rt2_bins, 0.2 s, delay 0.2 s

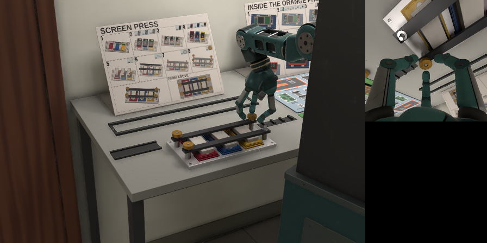R 204 470 923, -2 18 -98, -11 98 18, 41, tips 0 -29 152, 25 14 153, -25 14 152. Base. Camera -906 -304 1596, 64 62 -46, 70 -72 1

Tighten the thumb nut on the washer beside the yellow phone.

0 128 128 128 127 127 208 184 128 128 128 128 128 128 128 128 128 128 128 128
